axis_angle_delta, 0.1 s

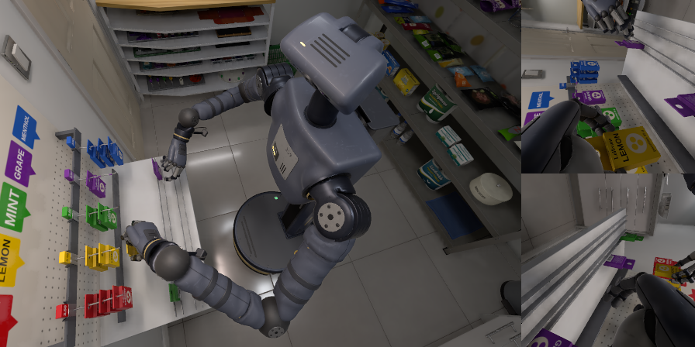R 481 -206 118, 77 1 -64, -9 99 -9, 63, tips 14 8 125, 24 85 126, 6 85 126, -10 40 66, -22 39 59. L 579 92 241, 70 -2 -71, 3 100 0, 47, tips 15 -14 124, 24 -77 126, 6 -77 125, -10 -42 56, -22 -42 51. Base. Camera 346 311 948, -23 -42 -88, -94 31 9

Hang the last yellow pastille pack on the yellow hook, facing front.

right position: 0.6 -3.9 0.1; rotation: 0.58 0.66 -0.49 6.2; gripper: 6.2; thumb: 0.0 0.0 0.0; index: 0.0 0.0 0.0; middle: 0.0 0.0 0.0; ring: 0.0 0.0 0.0; little: 0.0 0.0 -0.1
left position: -0.1 0.0 0.0; rotation: 0.72 -0.22 -0.66 0.1; gripper: 3.3; thumb: 0.0 -1.2 -0.1; index: 0.0 0.6 0.0; middle: 0.0 0.6 -0.1; ring: 0.0 0.0 0.0; little: 0.0 0.0 0.0
base: 0.0 0.0 0.0
